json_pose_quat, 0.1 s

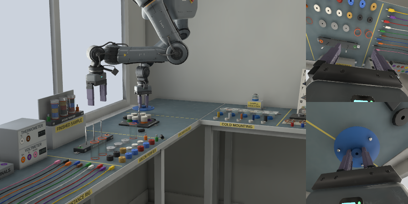R 365 -454 60, 0 -1 -100, 68 74 0, 31. L 200 349 247, 0 0 -100, 0 100 0, 94. Base. Camera -930 2206 662, 41 -89 -19, -91 -42 -1
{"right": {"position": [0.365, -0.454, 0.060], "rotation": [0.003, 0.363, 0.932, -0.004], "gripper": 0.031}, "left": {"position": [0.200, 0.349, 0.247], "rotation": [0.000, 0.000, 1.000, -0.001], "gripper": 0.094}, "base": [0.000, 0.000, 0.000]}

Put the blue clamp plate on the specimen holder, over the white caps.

{"right": {"position": [0.349, -0.409, 0.078], "rotation": [0.000, 0.310, 0.951, -0.001], "gripper": 0.000}, "left": {"position": [0.200, 0.350, 0.247]}}
